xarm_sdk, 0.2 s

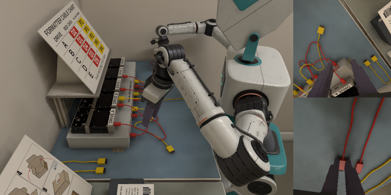R 445 -321 15, -21 15 -96, -59 -81 0, 14. L 377 321 211, 25 -7 -97, 26 97 0, 44. Base. Camera 217 867 722, 24 -77 -60, -96 -29 -1
right.set_servo_cartesian([445.5, -321.3, 15.2, 179.8, 15.3, -36.4])
right.set_gripper_position(91)
left.set_servo_cartesian([376.7, 320.6, 210.8, -179.7, 14.9, 165.0])
left.set_gripper_position(291)
base.move(0.0, 0.0, 0.0)

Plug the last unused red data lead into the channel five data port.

right.set_servo_cartesian([445.5, -321.3, 20.8, 179.9, 15.2, -36.4])
right.set_gripper_position(0)
left.set_servo_cartesian([376.4, 320.8, 210.9, -179.7, 14.9, 165.0])
base.move(-0.1, 0.0, 0.0)
